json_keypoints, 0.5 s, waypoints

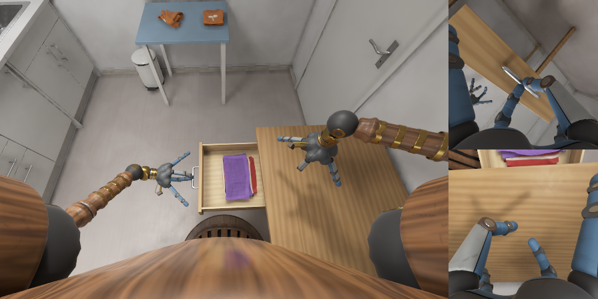R 422 -350 944, 0 0 -100, 71 -71 0, 40, tips 0 -30 179, 146 0 158, 0 29 179, -146 0 157. L 431 187 698, 5 -91 -42, -2 42 -91, 1, tips 0 12 179, 146 0 158, 0 -9 176, -146 0 158. Base. Head 0 63. Camera 97 1 1698, 45 0 -89, 0 -100 0
{"right": {"points": [421.8, -350.7, 1063.5, 400.5, -329.1, 943.7, 442.6, -371.3, 943.4], "thumb": [0.0, -29.7, 178.8], "index": [145.7, -0.1, 157.7], "middle": [0.0, 29.5, 178.9], "ring": [-146.2, 0.2, 157.4]}, "left": {"points": [425.4, 295.4, 748.4, 431.0, 191.2, 688.3, 431.5, 182.3, 707.4], "thumb": [0.0, 11.8, 178.6], "index": [145.5, -0.2, 157.8], "middle": [0.2, -8.8, 176.4], "ring": [-145.9, 0.1, 157.6]}, "base": [0.0, 0.0, 0.000], "head": [0.002, 1.100]}

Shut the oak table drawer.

{"right": {"points": [421.9, -351.0, 1063.6, 400.6, -329.4, 943.8, 442.7, -371.6, 943.5], "thumb": [0.0, -29.8, 178.8], "index": [146.0, -0.1, 157.9], "middle": [0.0, 29.6, 178.9], "ring": [-145.8, 0.2, 157.8]}, "left": {"points": [427.9, 237.2, 747.1, 433.4, 132.9, 687.3, 433.9, 124.4, 705.4], "thumb": [0.0, 7.3, 176.1], "index": [133.8, -0.2, 167.6], "middle": [0.1, -6.3, 175.0], "ring": [-133.6, 0.1, 166.8]}, "base": [0.0, -0.2, 0.000], "head": [0.004, 1.099]}
